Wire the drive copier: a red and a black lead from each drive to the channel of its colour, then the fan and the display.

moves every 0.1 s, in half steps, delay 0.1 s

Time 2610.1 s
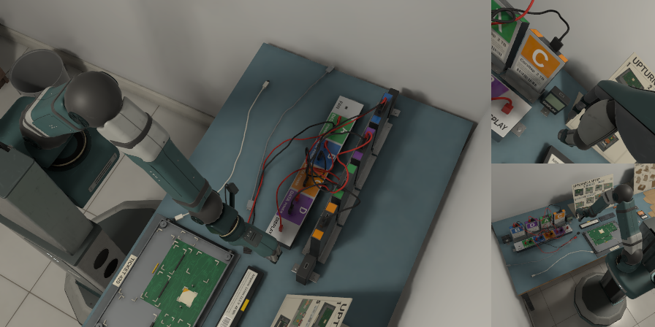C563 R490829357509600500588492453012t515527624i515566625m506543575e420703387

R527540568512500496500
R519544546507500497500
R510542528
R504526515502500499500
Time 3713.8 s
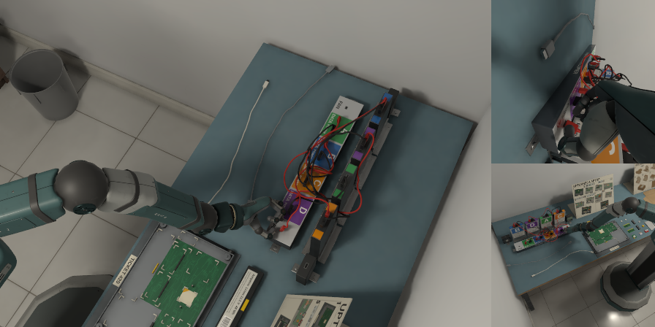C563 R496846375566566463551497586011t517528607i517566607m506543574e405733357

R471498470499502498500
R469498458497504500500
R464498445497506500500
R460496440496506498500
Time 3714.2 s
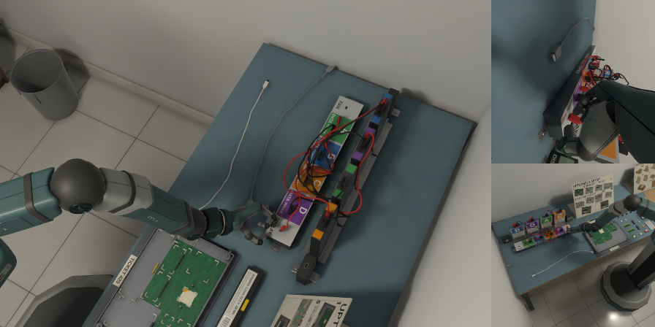C563 R489846369565565461553498585011t517528607i517566607m506543574e405729354

R473498460
R490500485
hold
hold
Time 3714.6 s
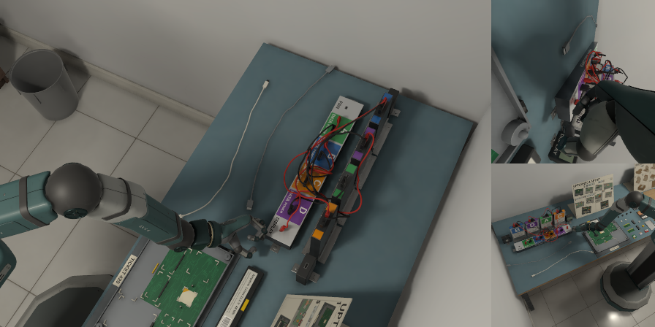C563 R484845362565564458555499584011t517528607i517566607m506543574e405727352

hold
hold
R481464479498502501500t500499500i500501500
R461430457498506501500
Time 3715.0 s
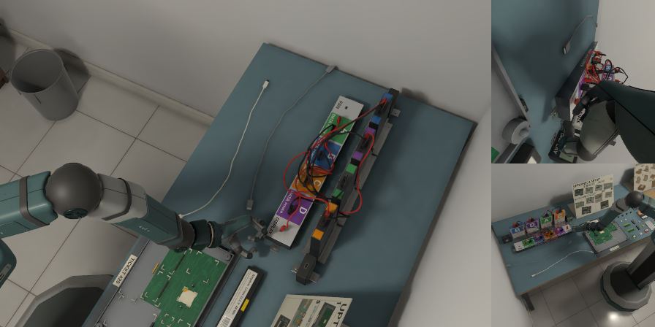C563 R484845361565564458555499584011t517528607i517566607m506543574e404724351

R450422437502512503500
R450438427508518507500
R458462421515524509500
R465480418520530509500
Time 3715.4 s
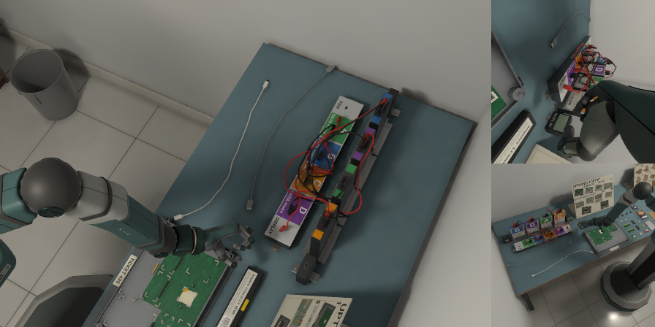C563 R474830348558567454563498578012t517527607i517567608m506543574e399708344

R471490421523532510500
R474494426523530510500
R474496429522530508500
R471496431522530508500
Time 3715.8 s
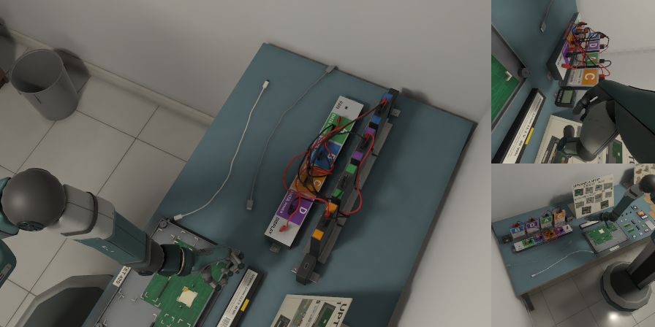C563 R467829333543578455579491561012t517527607i517567608m506543574e397703335

R471496434522530508500
R469496435521530507500
R468496436522532505500
R466496438522532505500
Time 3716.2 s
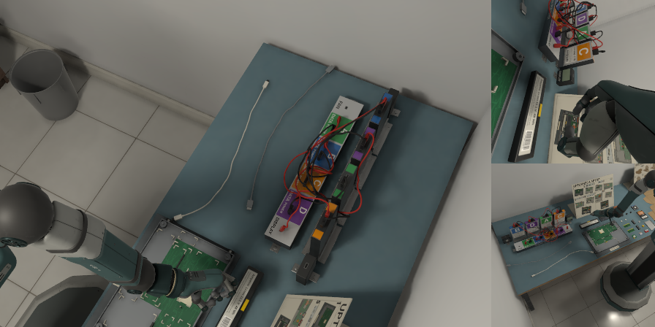C563 R460828320529587460591488540012t517527607i517567608m506543574e395699327

R466496440521532504500
R464496445521532504500
R462494446521532504500
R462494446520532502500
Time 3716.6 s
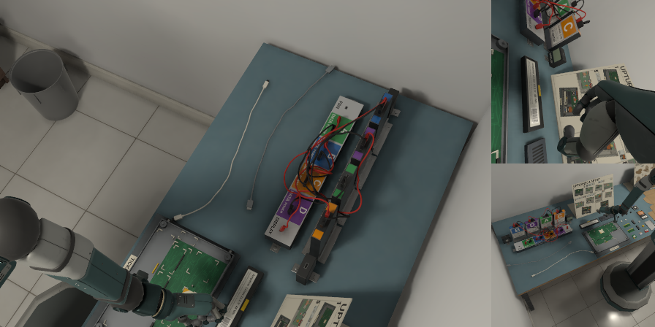C563 R452828308518594470598486515012t517527607i517567608m506543574e391696320

R461494447520532502500
R460494450520532502500
R457494452520532502500
R457494452520532502500
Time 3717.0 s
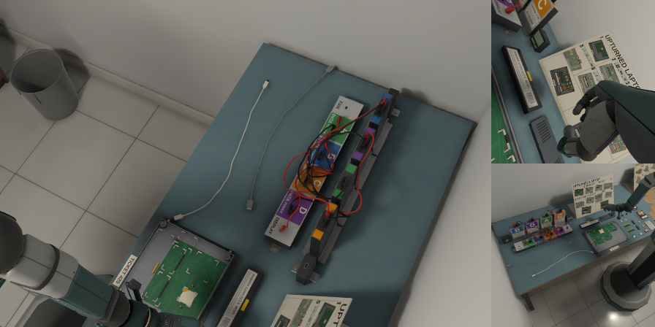C563 R443827298511598481599487489012t517527607i517567608m506543574e387693314

R457494455518532501500
R456492458518534501500
R455492459520534499500
R457494462517532499500
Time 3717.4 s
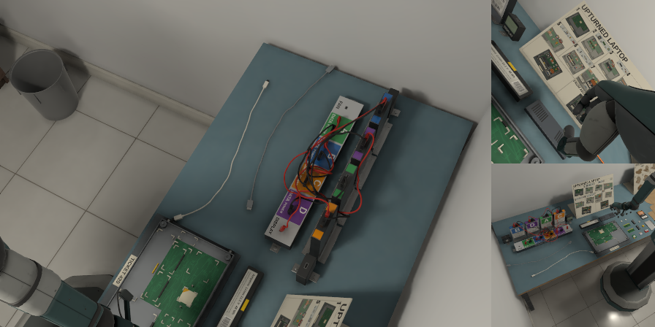C563 R434825290507600493593491464012t517527607i517567608m506543574e382689308

R473496476510520500500
hold
R498500497
hold
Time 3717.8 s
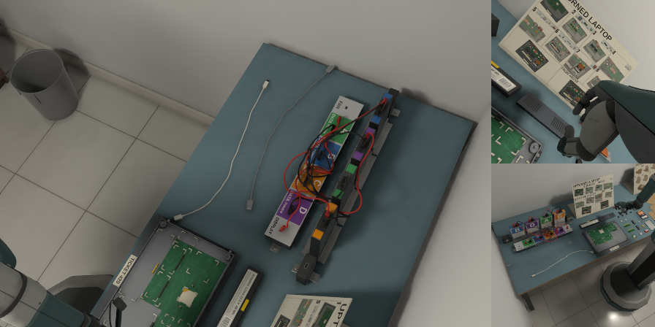C563 R430825286507600499588493452012t517527607i517567608m506543574e380688306

hold
hold
B502500500
B510500500
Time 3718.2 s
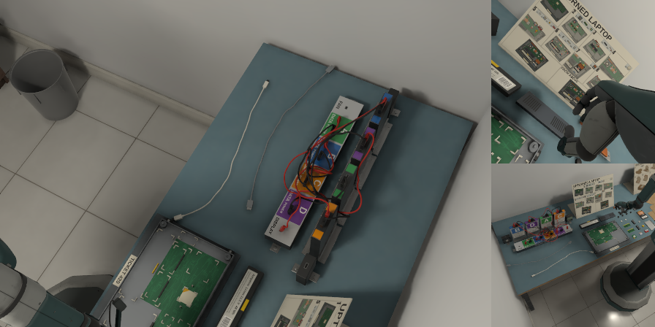C563 R429825286507600499588493452012t517527607i517567608m506543574e380688307

B520500500
B531500500
B541500499
B550500499
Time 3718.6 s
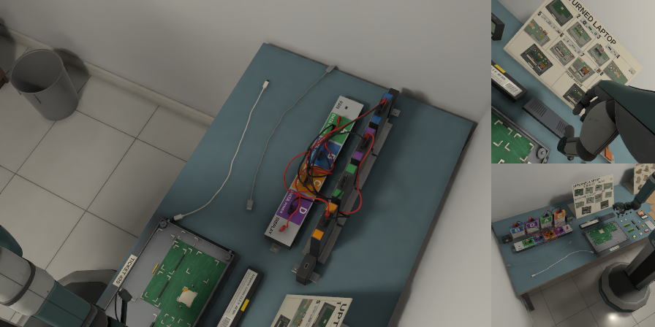C563 R434825295507600499588493452012t517527607i517567608m506543574e386688317

B557500499
B562500499
B566500499
B568500499
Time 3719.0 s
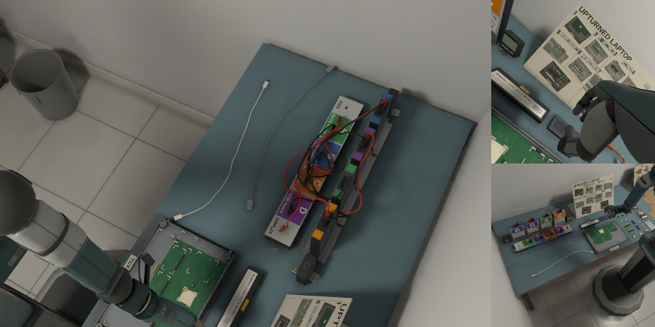C563 R446825316507600499588493452012t517527607i517567608m506543574e399688340

B568500499
B567500499
B563500499
B558500499
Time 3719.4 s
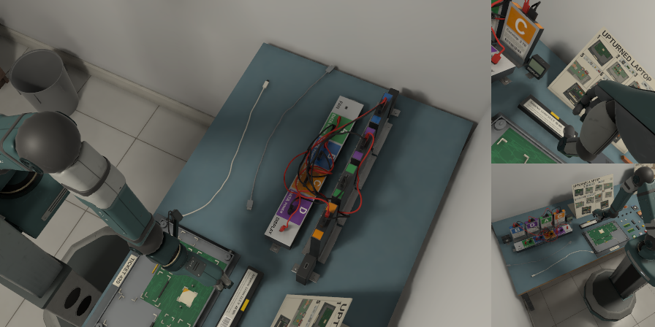C563 R460825341507600499587493452012t517527607i517567608m506543574e412688364

B551500499
B543500499
B533500500
R499500498 B523500500
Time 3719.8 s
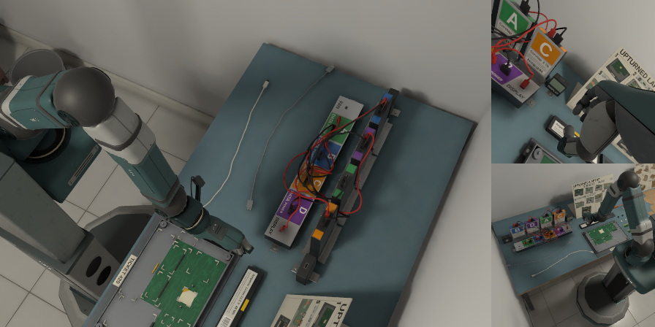C563 R470825359507600499587493452012t517527607i517567608m506543574e422688381

B512500500
hold
hold
hold
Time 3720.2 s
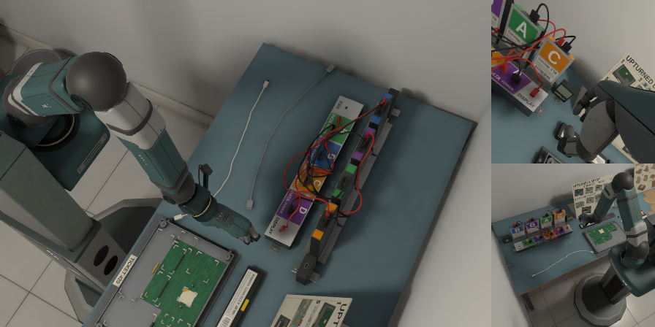C563 R472825363507600499587493452012t517527607i517567608m506543574e423688383

hold
hold
hold
hold
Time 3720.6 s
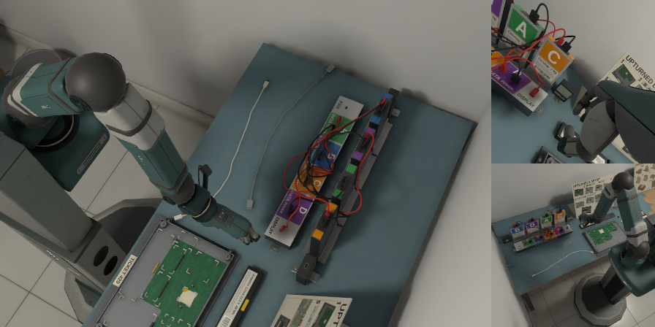C563 R472825363507600499587493452012t517527607i517567608m506543574e423688383

Rt500499501i499501502
Rt501494509i498509511
Rt501480517i497523517
Rt500469516i498531514
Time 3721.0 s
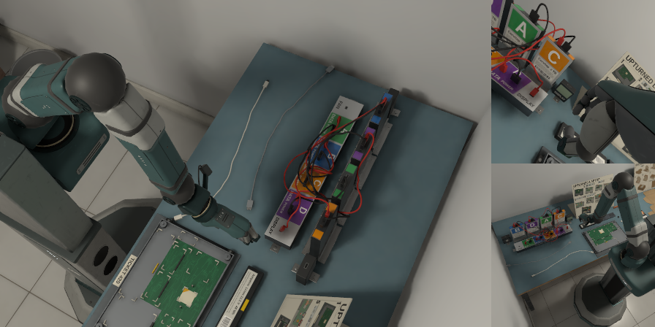C563 R472825363507600499587493452018t518524611i516572615m506543574e423688383

Rt498468508i500526506
Rt498478501i501516500
Rt498489498i501507498
hold
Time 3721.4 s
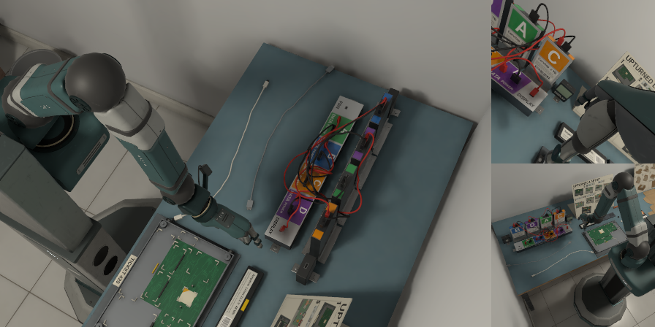C563 R472825363507600499587493452068t516490624i515603624m506543574e423688383

hold
hold
R530506502502498499500t499506501i500498500
R559512504502496499500t500517501i500489500
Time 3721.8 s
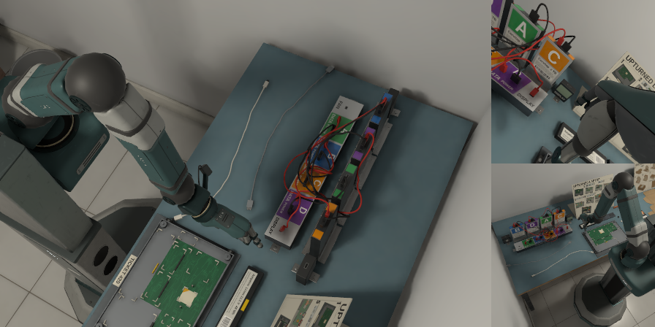C563 R473825363507600499587493452069t516488623i515601625m506543574e424689384

R568514504502494499500
R559512506t500514500
R546508506502496499500t500513500i500492499
R535506505t500515500i500488500
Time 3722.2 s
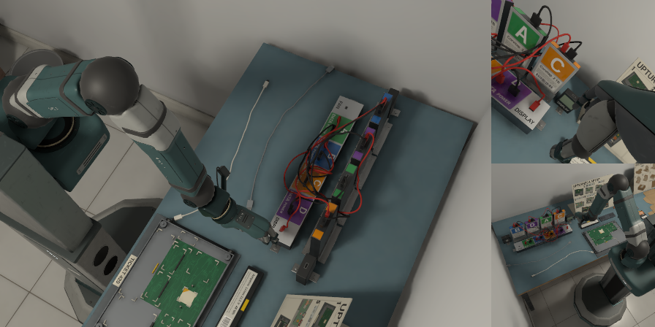C563 R486828364507600500589494455046t515506624i515590625m506543574e429694385

R521504504t500514500i500487500
Rt500511500i500488500
Rt500508500i500488500
R498498501t500504500i500492500
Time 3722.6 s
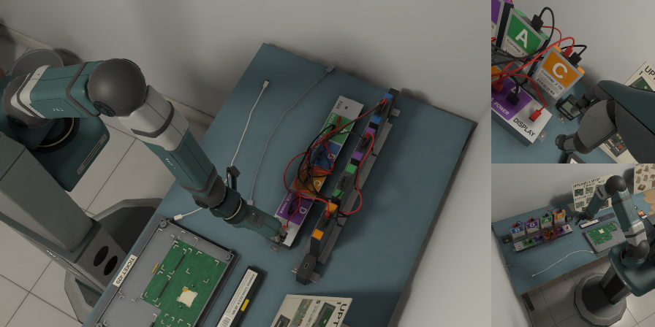C563 R490828364508600501589494456023t515521624i515575625m506543574e430695385

Rt500502499i500495499
Rt500502500i500496500
Rt500502500
R501502502
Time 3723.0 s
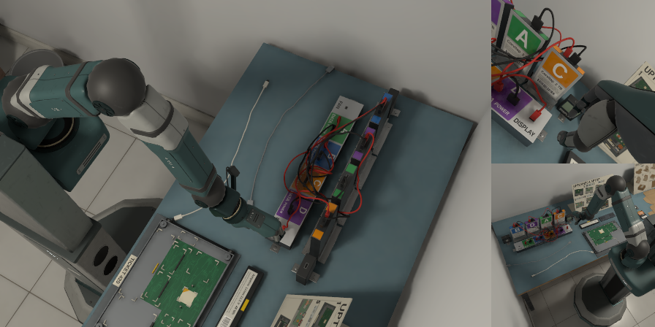C563 R489828364508600501589493456016t515525624i515568625m506543574e430695385

R510518510500498500500t500503499i500496499
R521536519499494498500t501511498i502488497m500500498
R522542524499492498500t500501500i500497500m500500501
R519536523500494500500t501507499i501493498m500500499
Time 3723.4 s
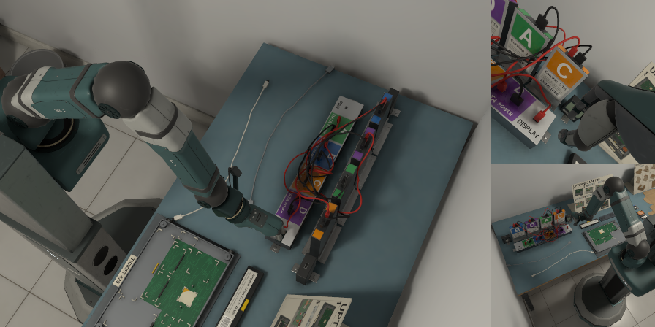C563 R492833367508600501591493458006t516531623i516560624m506543573e434701386

R514528517500496500500t499495501i498507501m500500501
R510524515500496500500i499506501
R508514509m500500501
hold
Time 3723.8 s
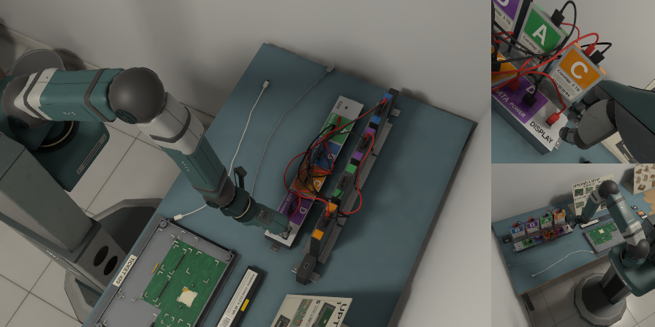C563 R495839370508600501592493461010t515528624i515565625m506543574e437705387

hold
hold
R506510508498492507500t500503500i500498500
R511520517496484514500t501507499i501494499m500500498
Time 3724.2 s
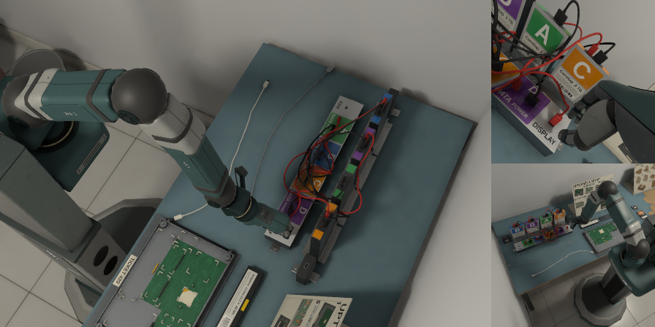C563 R495839371508600501592493462012t515527624i515566625m506543574e438706387

R512520518t500502500i500498500m499500500
R510514515500496503500t500505499i500494498m500500498
R506508511t500499500i499500500m500500501
Rt500503499i500496499m500500499
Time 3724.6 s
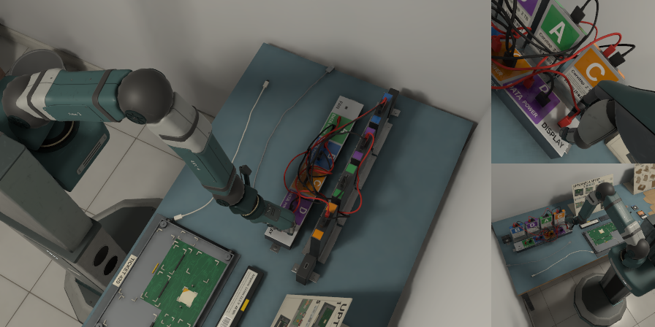C563 R497843374502600500595498468005t515532623i516561624m506543573e440708389

R501500502500500500500t501506498i501494498m500500497
Rt500499500i500501500m500500501
Rt500502500i500499500m500500501
Rt499499502i499507502m500500503
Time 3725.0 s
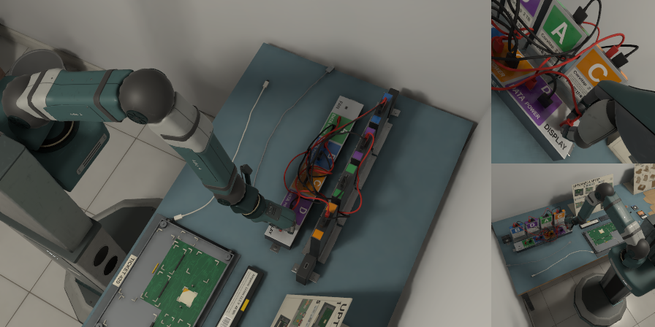C563 R498843374502600500595498469001t516534622i516559624m506543572e440708389

hold
Rt499501501
Rt500504500
hold
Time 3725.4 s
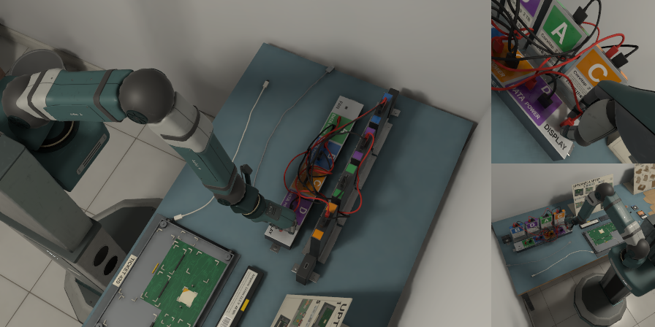C563 R498843374502600500595498469004t515534624i515564625m506543574e440708389

Rt500504500
Rt500503500
Rt500503500
Rt500503500
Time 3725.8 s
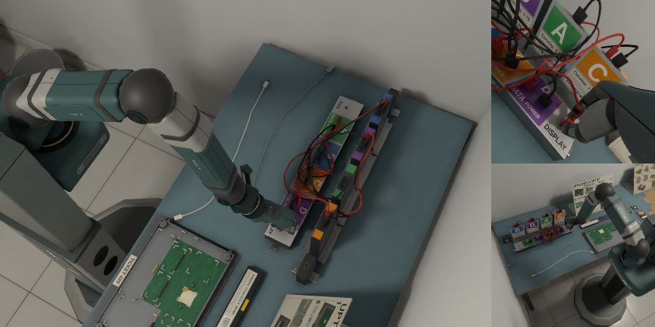C563 R498843374502600500595498469000t515539624i515564625m506543574e440708389

Rt500500501
Rt500503499i500495499m500500499
Rt501507497i501491498m500500497
Rt501511496i502487497
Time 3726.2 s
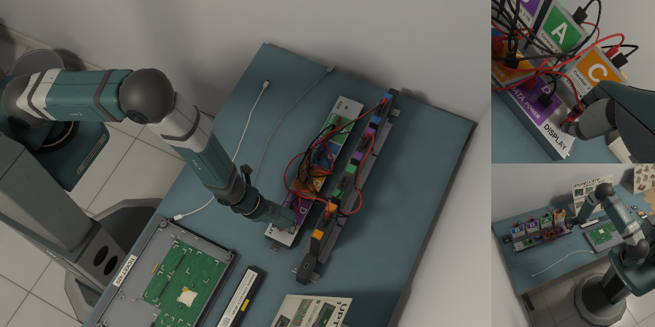C563 R498843374502600500595498469000t515540624i515562625m506543574e440708389

Ri502490497m500500497
Rm500500497
Rm500500497
Rt501511496m500500497
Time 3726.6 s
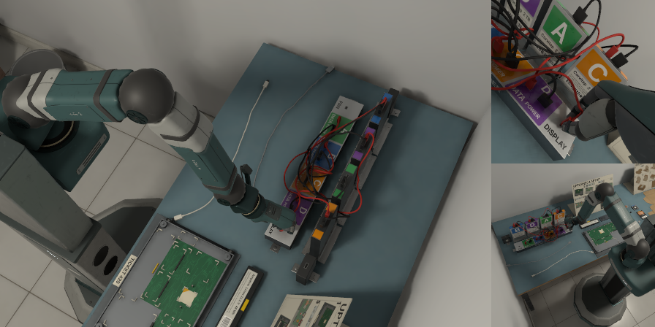C563 R497843374502600500595498469000t516541624i516560625m506544570e440708389

Rm500500497
hold
R501500502m500500497
hold
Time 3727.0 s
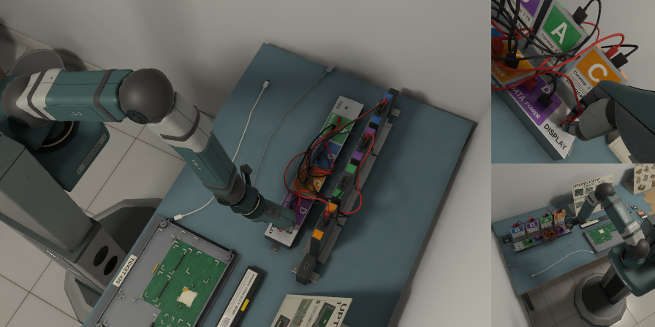C563 R498843374502600500595498469000t516541624i516560625m506544566e440708389

Rm500500497
hold
hold
R500498500m500501499
R500496500
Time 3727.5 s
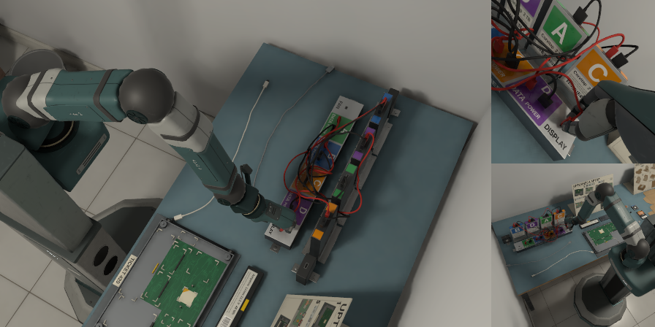C563 R498843374502600500595498469000t516541624i516560625m507544564e440708389

R500494500
R500492500
R500492500
R500494500
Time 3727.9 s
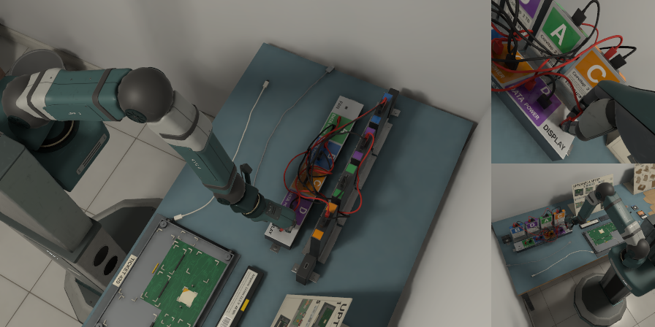C563 R498842374502600500595498469000t515541624i516560625m507545563e439707389

R498494501
R498494501
hold
R500498500
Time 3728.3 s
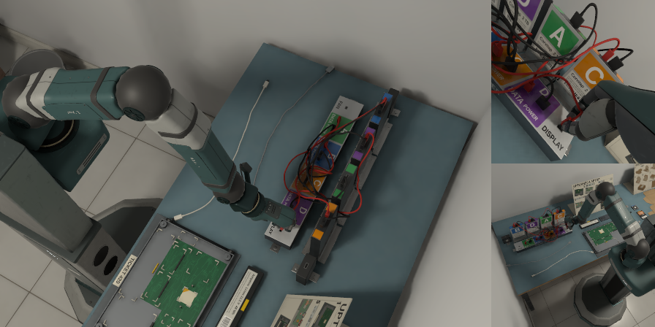C563 R497841374502600500595498469000t515541624i516560625m507545563e439706389

hold
hold
R492492506503504497500
R482482512505508493500
R472472520508512491500
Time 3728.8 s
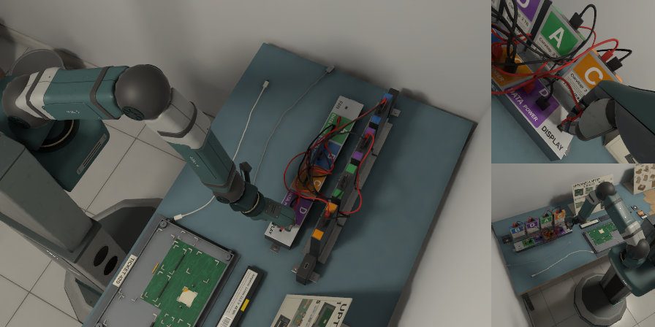C563 R496840375503600501594497467000t515541624i516560625m507545563e438704390

R467468526510512490500
R461466541511512488500t503510496
R454464555512510490500
R451464563514508492500
